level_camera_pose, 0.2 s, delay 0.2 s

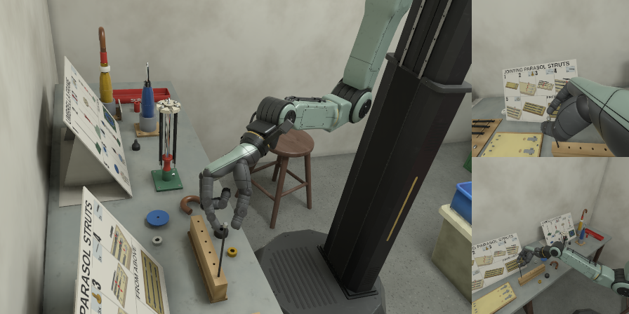R 42 538 576, 12 68 -72, -99 0 -16, 8, tips 20 37 149, 21 76 151, 7 52 90, -13 48 79. Base. Camera 757, 6 55 83, 99 -12 0
R511634394512568428401500484008t500500500i500500500m500500500r500500500 B500500500

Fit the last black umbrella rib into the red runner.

R511635394511569428401500485005t499503500i500495500
